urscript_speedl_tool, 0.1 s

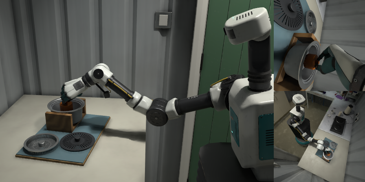R -315 543 1200, -57 70 44, -61 0 -79, 5, tips 15 31 124, 16 58 126, 7 44 66, -10 42 59, -21 41 53. Camera 669, 1 37 93, 100 -3 0

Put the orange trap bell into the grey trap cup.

speedl(in_tool([0.048, 0.001, 0.045, 0.00, 0.00, 0.00]), a=5)
rq_move(255)
set_thumb([0.000, 0.000, 0.000])
set_index([0.000, 0.000, 0.000])
set_middle([0.000, 0.000, 0.000])
set_ring([0.000, 0.000, 0.000])
set_little([0.000, 0.000, 0.000])
